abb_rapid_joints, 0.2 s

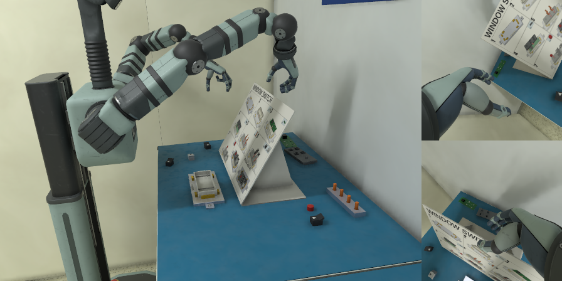R joints 129 -1 38 29 58 -80 -20, 594 -61 299, -42 53 -73, 87 1 -49, 37, tips 13 15 104, 18 64 105, 3 64 105, -10 64 102. L joints 158 58 53 115 66 -18 -51, 456 261 228, 0 1 -100, -94 34 1, 68, tips 13 1 105, 20 -80 106, 6 -79 105, -8 -34 55. Torso joints 664. Base. Camera 249 -1102 517, 11 93 -35, 99 -14 -6
T_ROB_R: MoveAbsJ [128.7,-1.5,38.1,28.8,57.7,-79.7,-19.7], vmax, fine, tool0;
T_ROB_R: g_MoveTo 36.6;
T_ROB_R: Set_thumb [13.0,14.8,104.3];
T_ROB_R: Set_index [17.6,63.9,105.5];
T_ROB_R: Set_middle [3.4,64.0,105.1];
T_ROB_R: Set_ring [-10.4,64.3,102.3];
T_ROB_L: MoveAbsJ [157.8,58.4,53.0,115.4,65.8,-18.1,-51.1], vmax, fine, tool0;
T_ROB_L: g_MoveTo 67.8;
T_ROB_L: Set_thumb [12.6,1.0,104.5];
T_ROB_L: Set_index [19.6,-79.5,105.7];
T_ROB_L: Set_middle [5.7,-79.3,105.5];
T_ROB_L: Set_ring [-8.2,-34.2,55.5];
Set_torso [663.7];
Set_base [0.0,0.0,0.0];

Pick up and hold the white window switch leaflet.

T_ROB_R: MoveAbsJ [128.8,0.9,44.7,32.0,65.5,-72.6,-25.4], vmax, fine, tool0;
T_ROB_R: g_MoveTo 36.8;
T_ROB_R: Set_thumb [12.8,14.3,104.2];
T_ROB_R: Set_middle [3.4,63.9,105.2];
T_ROB_R: Set_ring [-10.4,64.1,102.3];
T_ROB_L: MoveAbsJ [157.8,58.3,53.1,115.4,65.8,-18.1,-51.0], vmax, fine, tool0;
T_ROB_L: g_MoveTo 67.9;
T_ROB_L: Set_thumb [12.7,1.6,104.5];
T_ROB_L: Set_index [19.6,-79.7,105.7];
T_ROB_L: Set_ring [-8.2,-34.2,55.6];
Set_base [-0.1,-0.2,0.0];
